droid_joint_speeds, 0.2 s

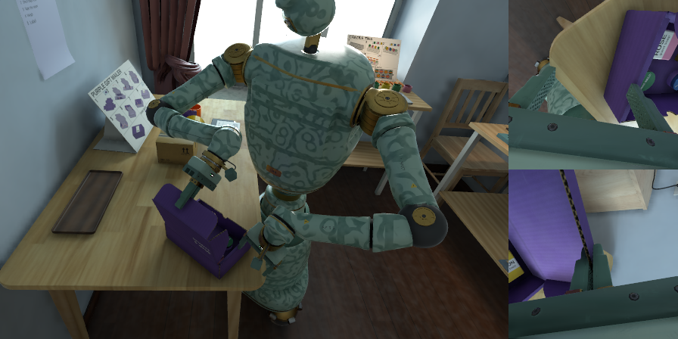R joints 67 26 -82 124 53 -124 39, 496 -70 969, 80 -2 -60, 60 -1 80, 2. L joints 76 42 -102 109 89 -64 85, 401 116 804, 0 -30 -95, -6 -95 30, 94. Torso joints 325. Base. Camera 842 350 1516, -67 -42 -61, -59 80 11

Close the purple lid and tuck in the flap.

[0.06, 0.00, 0.21, 0.08, 0.61, -0.20, 0.03, 0.63, 0.02, 0.01, 0.00, 0.02, 0.01, -0.01, 0.02, 0.15, -0.007, 0.000, 0.000, 0.00]
